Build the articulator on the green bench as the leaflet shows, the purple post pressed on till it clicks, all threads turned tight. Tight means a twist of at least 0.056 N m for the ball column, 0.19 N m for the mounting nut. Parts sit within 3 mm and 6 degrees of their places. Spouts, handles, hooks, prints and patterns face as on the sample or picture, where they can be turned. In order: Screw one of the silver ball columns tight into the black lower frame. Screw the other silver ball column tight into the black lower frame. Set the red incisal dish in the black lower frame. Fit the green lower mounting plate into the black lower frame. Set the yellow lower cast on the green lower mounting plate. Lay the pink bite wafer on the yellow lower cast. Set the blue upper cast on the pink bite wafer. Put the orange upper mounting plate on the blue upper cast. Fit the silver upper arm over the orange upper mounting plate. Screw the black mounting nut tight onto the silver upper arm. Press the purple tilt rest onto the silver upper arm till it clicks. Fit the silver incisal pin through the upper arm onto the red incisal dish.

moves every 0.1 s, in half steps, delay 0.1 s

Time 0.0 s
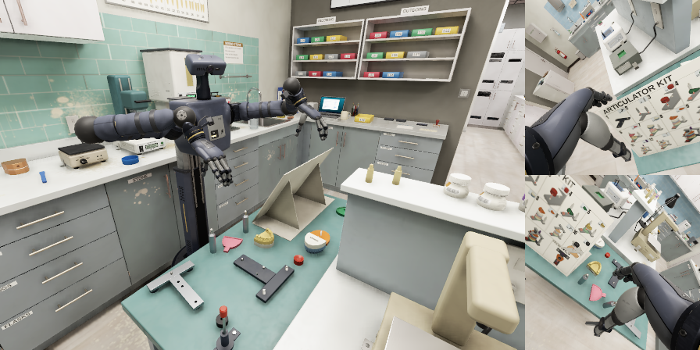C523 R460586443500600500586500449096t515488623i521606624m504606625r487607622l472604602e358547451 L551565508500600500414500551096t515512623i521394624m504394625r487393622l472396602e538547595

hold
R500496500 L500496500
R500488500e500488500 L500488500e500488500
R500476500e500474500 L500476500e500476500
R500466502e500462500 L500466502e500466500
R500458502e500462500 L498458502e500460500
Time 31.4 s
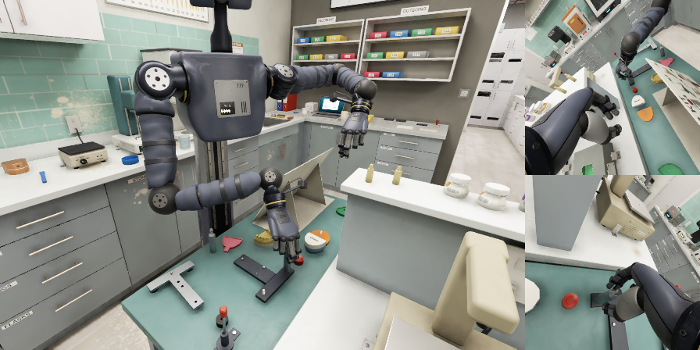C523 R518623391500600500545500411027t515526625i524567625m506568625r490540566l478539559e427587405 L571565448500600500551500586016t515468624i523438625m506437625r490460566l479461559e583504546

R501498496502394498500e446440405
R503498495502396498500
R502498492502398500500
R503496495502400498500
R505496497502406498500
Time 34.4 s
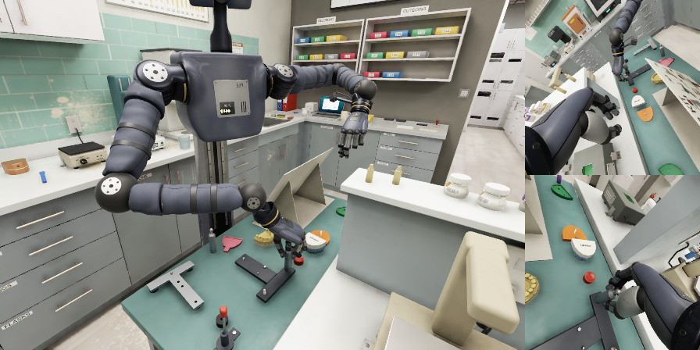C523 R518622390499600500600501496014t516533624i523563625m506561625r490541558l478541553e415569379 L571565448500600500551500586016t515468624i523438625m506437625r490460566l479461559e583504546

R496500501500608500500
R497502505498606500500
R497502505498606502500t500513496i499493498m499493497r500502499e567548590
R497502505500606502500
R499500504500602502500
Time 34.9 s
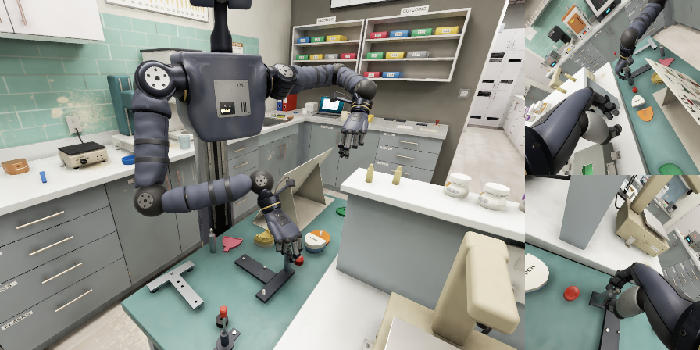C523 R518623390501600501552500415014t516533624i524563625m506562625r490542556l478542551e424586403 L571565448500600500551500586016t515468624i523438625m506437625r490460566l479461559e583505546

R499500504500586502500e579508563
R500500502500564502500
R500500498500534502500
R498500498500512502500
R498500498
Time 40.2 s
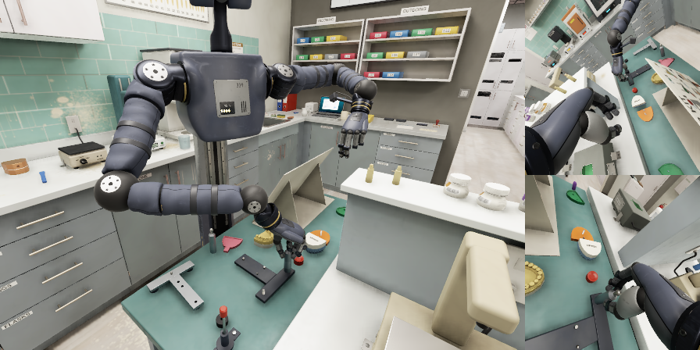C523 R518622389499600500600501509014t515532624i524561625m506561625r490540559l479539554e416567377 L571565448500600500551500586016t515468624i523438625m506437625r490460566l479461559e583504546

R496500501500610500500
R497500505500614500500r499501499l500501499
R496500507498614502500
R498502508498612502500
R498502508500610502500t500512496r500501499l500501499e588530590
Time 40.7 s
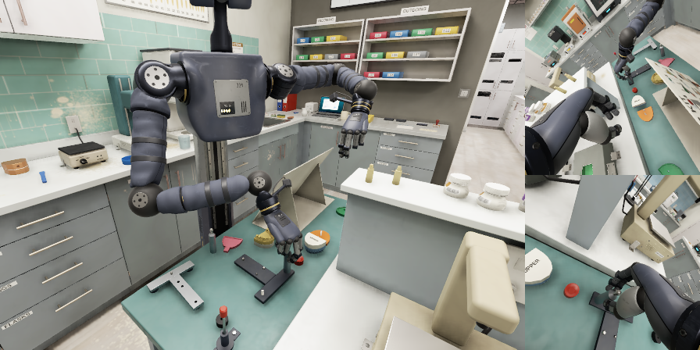C523 R518623389500600501561501421014t515532624i524561625m506561625r490541557l478541552e422585401 L571565448500600500551500586016t515468624i523438625m506437625r490460566l479461559e583504546

R501500506500596502500e585514571
R501502504500578502500
R502502502500548502500
R500502500500518502500
hold
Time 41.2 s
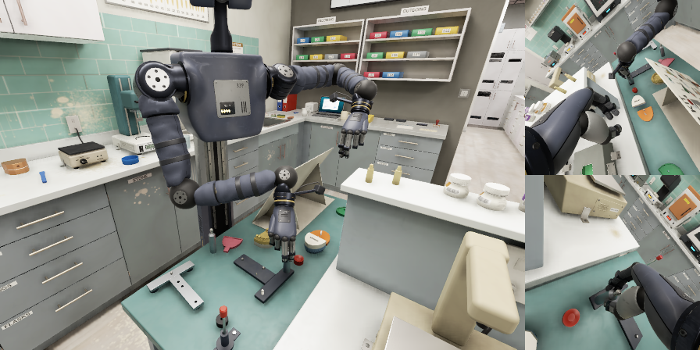C523 R518623390501600500487500401014t514532624i524561625m506561625r490542556l478542551e441589418 L571565448500600500551500586016t515468624i523438625m506437625r490460566l479461559e583504546

Rt501508498i499496499m500495498r500501500
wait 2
Rt500505499i500498499m500497499
Rt500501500i500499500m500499500
Rt500499500i500501500m500501500
Rt500498500i500503500m500503500
Rt500497500i500504500m500504500
R500500500t500496500i500504500m500504500
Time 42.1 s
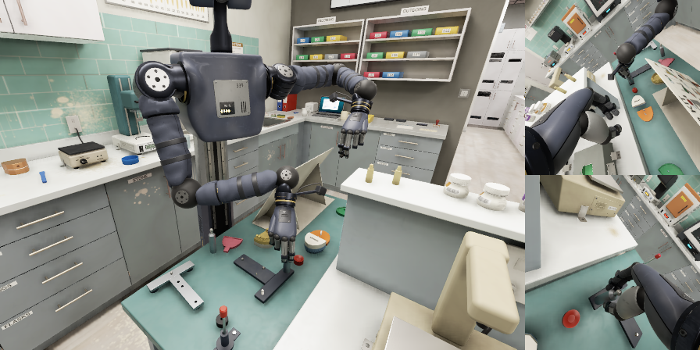C523 R518623390500600500486500401019t514529624i524563625m506564625r490543556l478542551e441589418 L571565448500600500551500586016t515468624i523438625m506437625r490460566l479461559e583504546

Ri500503500m500503500r500498502l500499502
Ri500502500m500502500r500498504
Rr500498507l501498505
Ri500501500l501499503
Rr500500504
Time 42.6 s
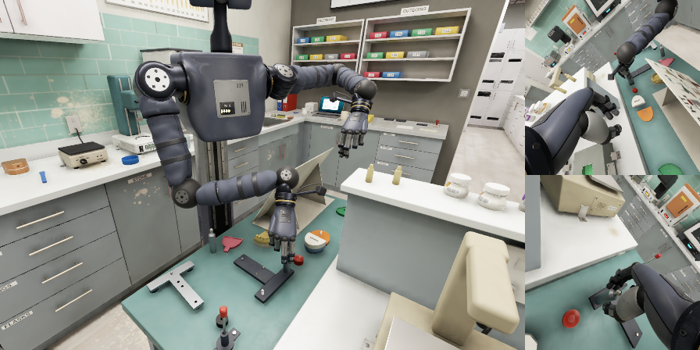C523 R518623390500600500486500401026t514526624i524567625m506567625r490540562l478540555e441589418 L571565448500600500551500586016t515468624i523438625m506437625r490460566l479461559e583504546

Rr500500502l501499503
R500500500500490500500t501500500r500500502
R500500500500466500500r500500502
R498500502500438500500l500500502e444498456
R496498501500414500500
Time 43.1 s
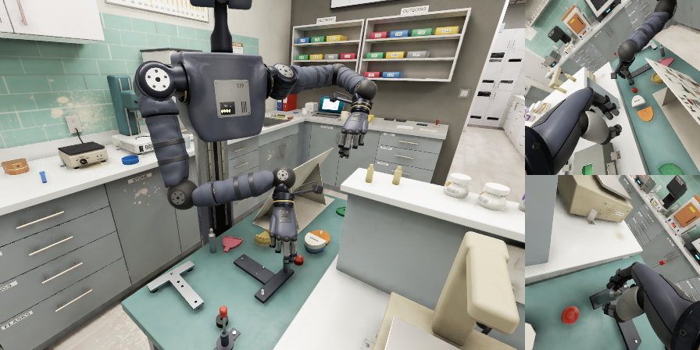C523 R518623390500600500504500400027t515526624i524568625m506568625r490540566l479539558e439589416 L571565448500600500551500586016t515468624i523438625m506437625r490460566l479461559e583504546

R494498499500398500500e415480419
R496498499502392500500
R498498498502392498500e430452406
R501498496502392498500
R501498494500394498500
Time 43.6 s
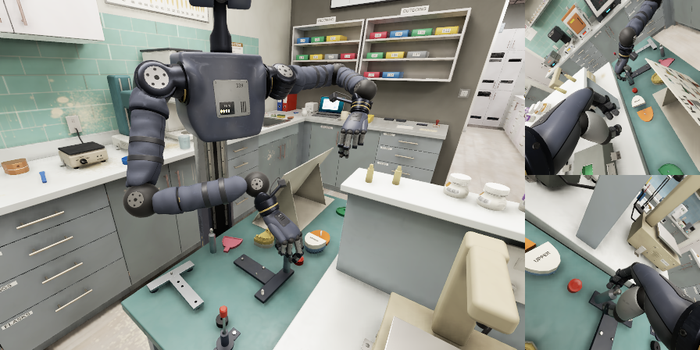C523 R517623390499600500583501445027t515526624i524568625m506568625r490540566l479539560e419582396 L571565448500600500551500586016t515468624i523438625m506437625r490460566l479461559e583504546

R504498493502398498500
R503496495502402498500
R505496497502406498500
R506496501502408498500
R505496503500410500500e556454465
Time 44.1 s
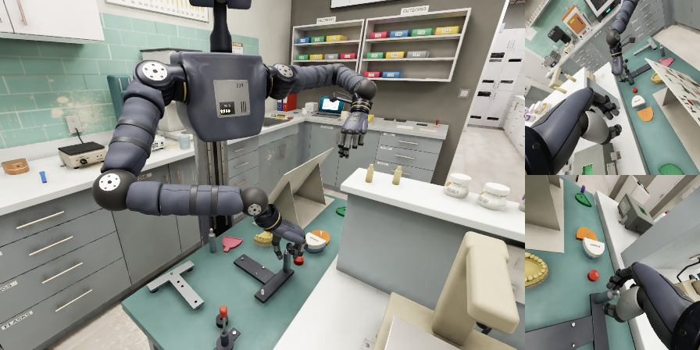C523 R518623389499600499594501533027t515526624i524568625m506568625r490540566l479539560e417564374 L571565448500600500551500586016t515468624i523438625m506437625r490460566l479461559e583504546

R503498507500408500500
R499500504502404500500
R498500502502398500500
R498500500500394500500
R500500500500392500500
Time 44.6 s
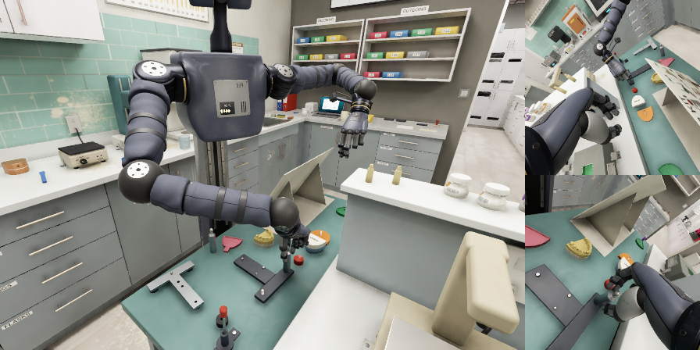C523 R518622390500600499533501594027t515526624i524568625m506568625r490540566l479539560e435556370 L571565448500600500551500586016t515468624i523438625m506437625r490460566l479461559e583504546

R500502498500398500500t500505500i500495500m500495500
R500502498500416502500e583476523
R500502500500442502500i500495500m500494500
R500502500500472500500t500499500i500495500m500495500
R498502500500504500500t500503499i500499499m500499499
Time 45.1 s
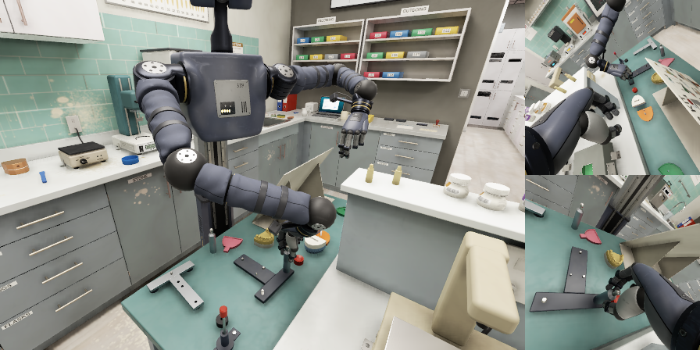C523 R518623390500600500461500592018t515529625i524563625m506562626r490540566l479539560e457551375 L571565448500600500551500586016t515468624i523438625m506437625r490460566l479461559e583504546

R498500498498536500500t500509498i499498499m500498498r500500498l500500498
R498500498498566502500t501511497i499498499m500498498r500500497
R498498500500590500500i499496499m500497499r500500497l501500497e415518474
R498496502500602498500t501510497i499495498m500496498r500500497
R498496502500608498500t501510497i499494498m499495498r500500497l501501497
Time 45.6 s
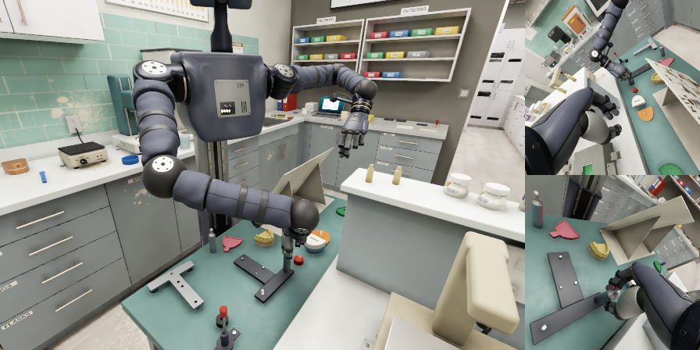C523 R518623389500600499512501599015t515532624i523562625m506561625r490540563l479539557e447554371 L571565448500600500551500586016t515468624i523438625m506437625r490460566l479461559e583504546

R499496504502608500500t502511497r500500497
R501494504502602498500t502512497i499493499m500494498r500500497l500500498
R503494507500598498500i499493498r500500497l500500498e423528515
R502494500500594498500l500500498e437542530
R503494496498592498500
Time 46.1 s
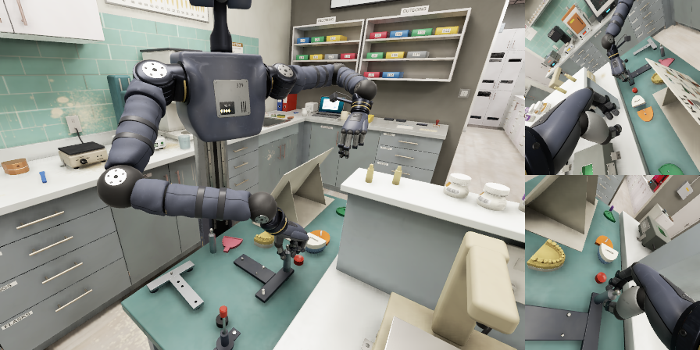C523 R518623390499600500588501548014t515532624i523562625m506560625r490540559l479540553e422560371 L571565448500600500551500586016t515468624i523438625m506437625r490460566l479461559e583504546

R501496494498596500500t501513496r500501498l500501499
R499498496500600500500
R498498498498604500500
R498500500498606500500i499493498r499501499l500501499
R497500504498608500500
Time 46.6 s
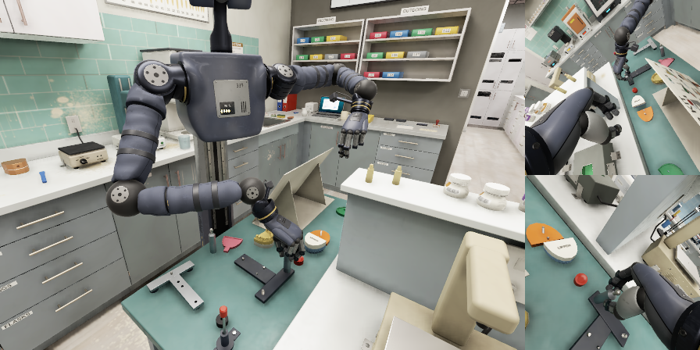C523 R518623389499600501591501459014t515532624i523562625m507560625r490541557l479541552e415575386 L571565448500600500551500586016t515468624i523438625m506437625r490460566l479461559e583504546

R497500505498610502500
R499500506500610502500r500502499
R501500506500608502500e588528588
R501500506500596502500
R501500504500578502500e574500546
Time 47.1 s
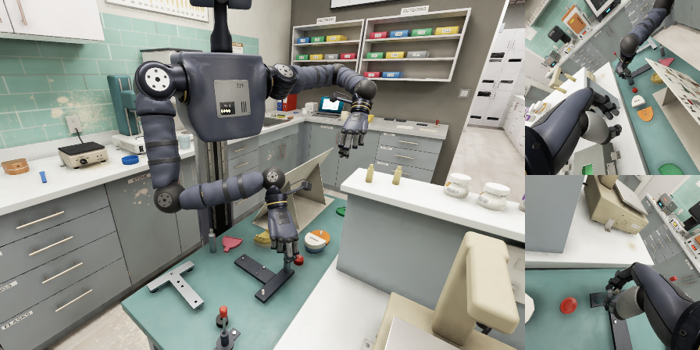C523 R518623390501600501515501401014t515532624i524562625m507560625r490543555l478542551e431589411 L571565448500600500551500586016t515468624i523438625m506437625r490460566l479461559e583505546

R502500502500548502500e548492514
R502500500500520502500
R500500498t501510497i499494498m499496498e508496489
Rt502508498i499495499m499496499e502498488
Rt502509498
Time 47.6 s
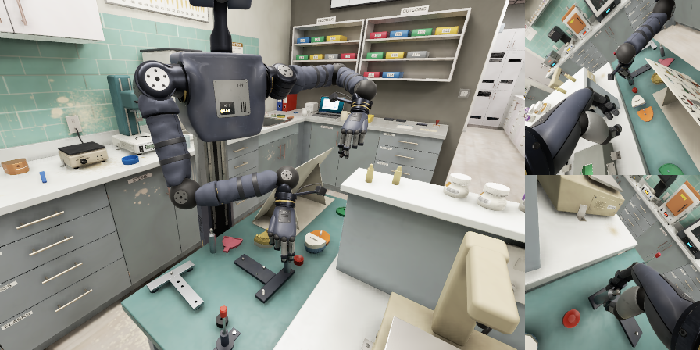C523 R518623390501600500485500401014t515531624i523562625m506560625r490543555l478542551e441588416 L571565448500600500551500586016t515468624i523438625m506437625r490460566l479461559e583504546

Rm500497499
hold
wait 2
Le502512500
hold
hold
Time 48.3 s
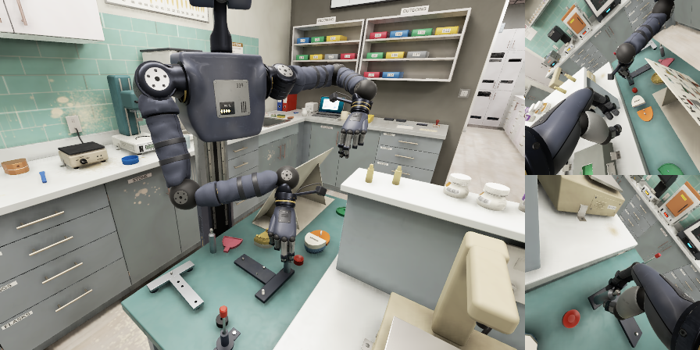C523 R518623390500600500486500401015t515531624i523562625m506560625r490543555l478542551e441588415 L571565448500600500551500586016t515468624i523438625m506437625r490460566l479461559e583505546

Le502512500
hold
Le502512500
Rt501510497
Le500512498
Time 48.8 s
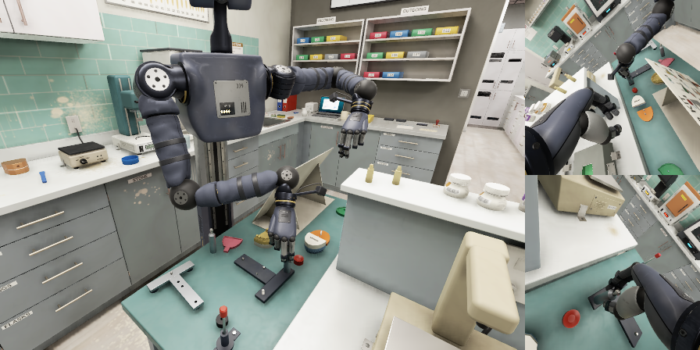C523 R518623390500600500486500401015t515531624i523562625m506560625r490543555l478542551e441588415 L571565448500600500551500586016t515468624i523438625m506437625r490460566l479461559e583508546

hold
Le502510498
Le502510498
Le500512498
Le500514498
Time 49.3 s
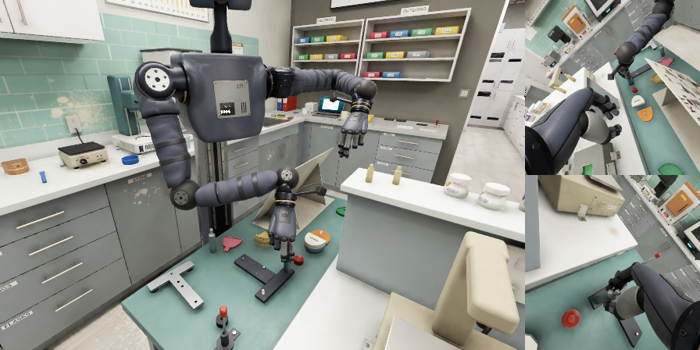C523 R518623390500600500486500401014t515531624i523562625m506560625r490543555l478542551e441588415 L571565448500600500551500586016t515468624i523438625m506437625r490460566l479461559e583510546

Le500514498
Le500516498
Le500514498
hold
hold
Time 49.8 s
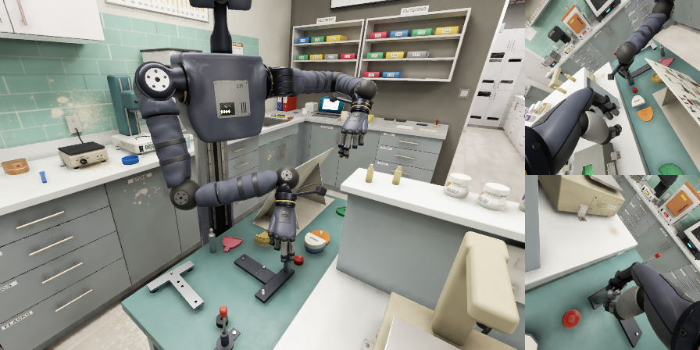C523 R518623390500600500486500401014t515531624i523562625m506560625r490543555l478542551e441588415 L571565448500600500551500586016t515468624i523438625m506437625r490460566l479461559e583513546

hold
Rt500505499i500497499m500499500
Rt500501500i500499500m500499500
Rt500499500i500501500m500501500
Rt500498500i500503500m500503500
Rt500497500i500504500m500504500
Rt500496500i500505500m500506500r500499502l500499501
Rt500497500r500498504l500499504
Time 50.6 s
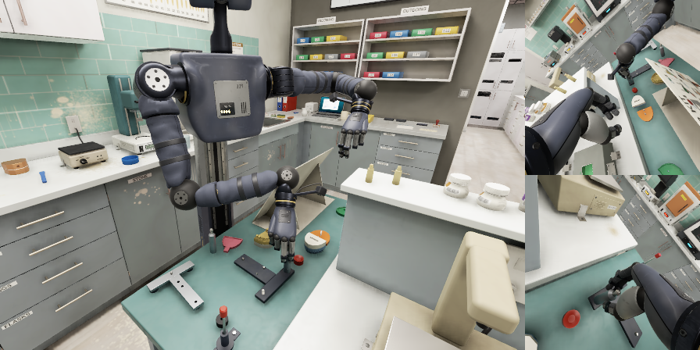C523 R518623390500600500486500401020t515528625i524565626m506563625r490543555l478542551e441588415 L571565448500600500551500586016t515468624i523438625m506437625r490460566l479461559e583513546

Rr500498507l500499503
Rr500500505l501499505
Rr500500502l500500503
Rr500500502l500500503
Rr500500502
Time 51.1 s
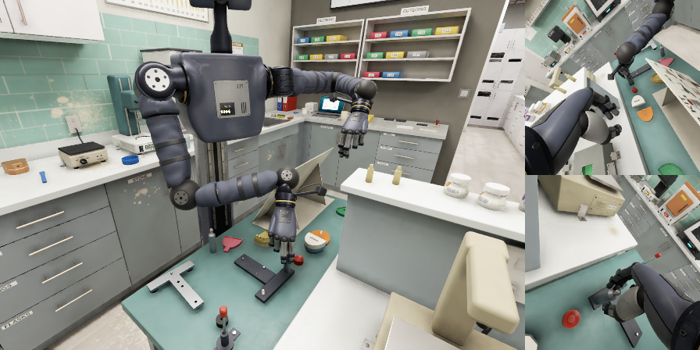C523 R518623390500600500486500401027t515526624i524568626m506567625r490541562l478540556e441588415 L571565448500600500551500586016t515468624i523438625m506437625r490460566l479461559e583513547

R500500500500488500500
R500500502500464500500r500500502l501500501
R500498502500438500500 L493504496500500498500
R498498500500416500500r500499501e427488436 L482510490503498496500
R496498499500402500500r500499501l500499501 L464524478505494495500
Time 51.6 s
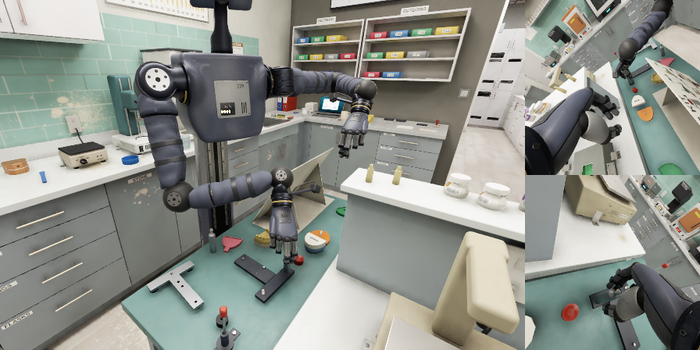C523 R518623390500600500511500401027t515526624i524568626m506567625r490541565l479540559e435588411 L570565448500600500551500586016t515468624i523438625m506437625r490460566l479461559e583513546

R496500499500396500500 L442542464508488491500
R498500498500396498500e430454412 L427558450511482486500
R501498494502396498500 L424566441514476482500
R502498492502396500500 L421562437514474482500
R504498493502396500500 L413550435513476484500
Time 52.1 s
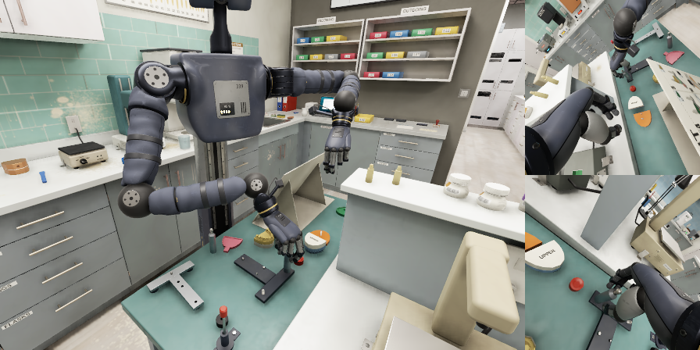C523 R518623390499600499587501451027t515526624i524568626m506567625r490540566l478539559e417578388 L555577439510599510539487591016t515469624i523438625m506437625r490460566l479461559e593512527

R503498495502400498500 L406536440511480488500e517512308
R503496495502408498500 L407524446508484491500
R504496499502414498500 L410516453506488493500
R503496505502414498500 L409514457505490495500
R502498509502410500500e559468482 L409514457507490495500
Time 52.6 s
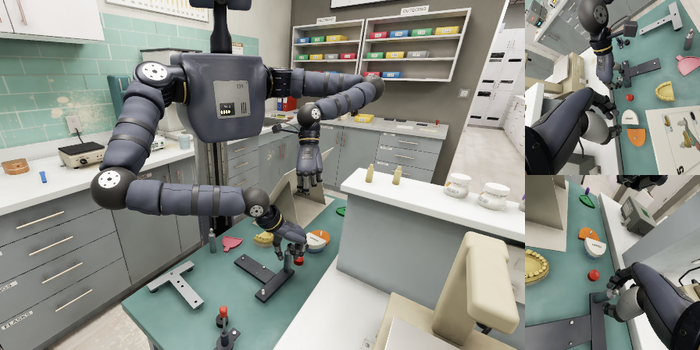C523 R518623389499600499593501537027t515526624i524568626m506567625r490540566l478539559e420560370 L532587424518596522521474594016t515469624i523438625m506437625r490460566l479461559e596516478

R501500506500406500500 L405514454507490495500
R500500502500400500500 L398518450507490495500e415524370
R498500500502398500500 L396528452507490495500e402528382
R498500500502396500500 L399540455507490495500
R498500500500396500500 L410558459507490495500
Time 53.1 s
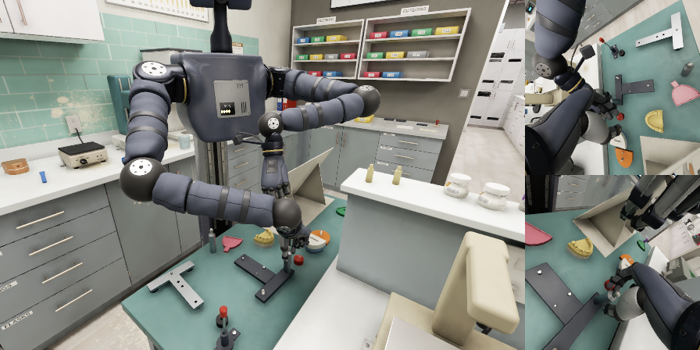C523 R518623390500600499530501595027t515526624i524568626m506567625r490540566l478539559e439554369 L505592411520593530510467594016t515469624i523438625m506437625r490460566l479461559e575523443

R500500500500396500500t500502500i500498500m500499500 L421574465507490495500
R502502500498408502500t500506500i500495500m500496500 L436590472505492495500
R502502500498426502500i500495500m500496500e566480526 L452600478505492497500e431590496
R500502498498454500500t500505500i500494500m500495500 L469598483504494499500e450608522
R500502500500480500500t500499500i500494500m500495500 L483588492502496498500e464600535
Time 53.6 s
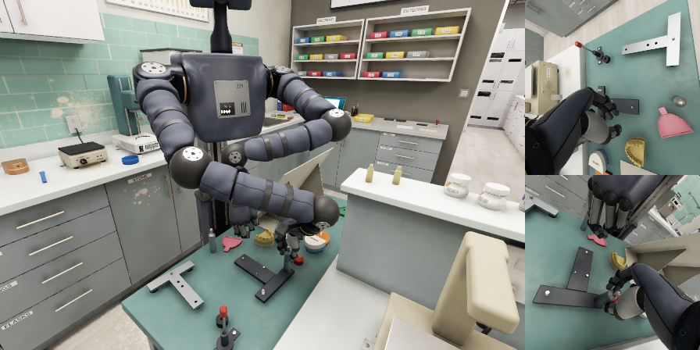C523 R518623390500600500447500585020t515529625i524564626m506564625r490540566l478539559e462550376 L485613403521590539500460592016t515469624i523438625m506437625r490460566l479461559e551541430

Ri500499500m500495500 L495570497500496498500e474576536
Rt501508498i499497499m500499499r500500499 L498554500e481558533
R500502500500518500500t502518495i499494497m500496497r500500497l501500498 L500542498500500500500e486546530
R500500500500544500500t502519494i499492497m500494496 L502534498e488540528
R500498500500568500500t501515495m500494497r500500497l501500497 L502526500e491532525
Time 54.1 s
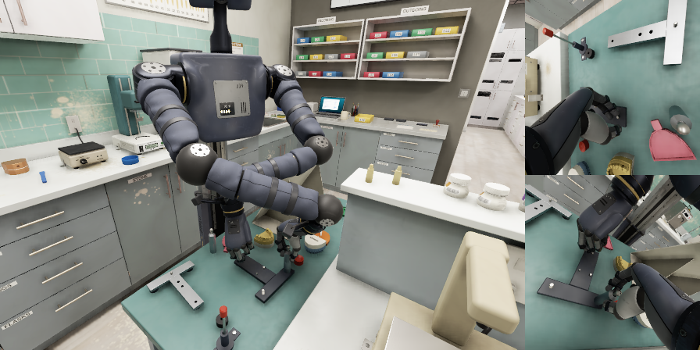C523 R518623390500600500444500583015t515531624i524561625m506561625r490540565l479539559e463549377 L483630402521588542497458591016t515469624i523437625m506437625r490460566l479461559e544561439

R498498500500586500500t501516495i498491497m500493497r500500497 L500518502e492524519
R498496502500596500500r500500497l501500497 L500510502e496514509
R500496502500598500500t502517494r500500497
R500498502500586500500t503519493i498490496m500492496r500500497l500500498 Li501495502
R500498500500570498500t503520493l500500498
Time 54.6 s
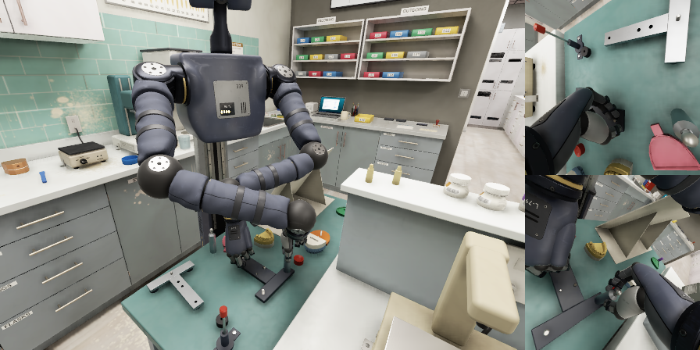C523 R518623390499600499518501598014t514532624i523561625m506561624r490540560l480539555e443554370 L483634401521589541497458591014t515469624i523442624m506437625r490460566l479461559e542566443

R500498500500544498500m499491496r500501498 Li502493502
R500500500500518498500l500501498
R500500500500504500500 Li502491503
Rr499501499 Li502491503
Li502490503
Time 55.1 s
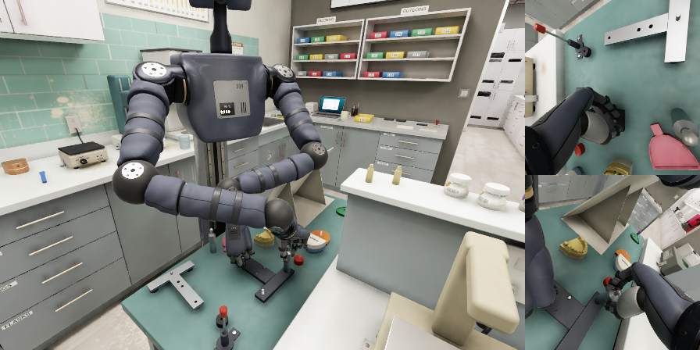C523 R518623390500600500551500586013t514533624i523561625m505561624r491541557l479540552e432556369 L483634401521589541497459591014t515469624i523442624m506437625r490460566l479461559e542566443

Rm500492497r499501499l500501499 L500506502i502489503
Li502488503
hold
Rt503518494i499490497r500501499l500501500 Li502487503
Rt501508498i500496499m500497499r500501500 Li502486503
Rt500499500i500501500m500501500r500499500l500499500 Li502485503
Rt500498500i499502500m500502500r500499500l500499500 Li502484503
Rt500497500i499503500m500503500
Rt500497500i500504500m500504500 Li503484503
Rt500497500i500503500 Li503484503
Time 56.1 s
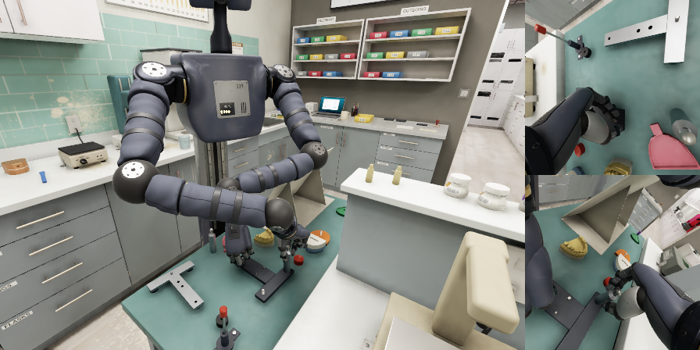C523 R518623390500600500551500586019t514530624i523563625m506563625r490541556l478541551e433556369 L483634401521589541497459591015t515469624i523440625m506437625r490460566l479461559e542566443

Ri500502500r500499504l501499502 Li503483503
Ri500501500m500502500l501499505
Rt501499500i500501500r500499507l501499504 Li503483503
Rm501501500 Li503483503
R500500500500482500500r500500504l500500502 Li503483503
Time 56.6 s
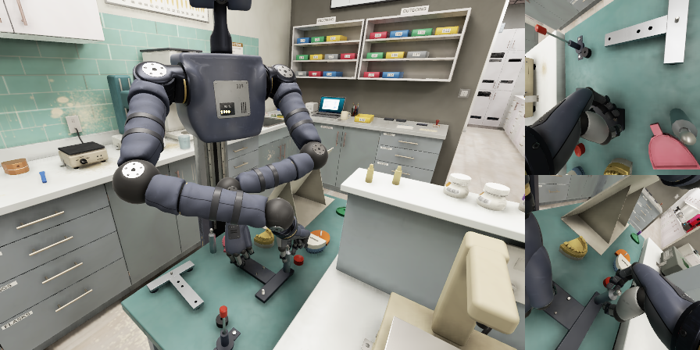C523 R518623390500600500551500586025t515527624i523567625m506567625r490540561l478540555e433556369 L483634401520589541497459591015t515469624i523439625m506437625r490460566l479461559e542566442

R502498500500458500500r500500502e540488502 Li503482503
R502498500500434500500r500500502l500500502
R502498498500414500500
R502500498500404500500l501500502
R502498498500402500500t500501500i501499500m500499500 Li503482503
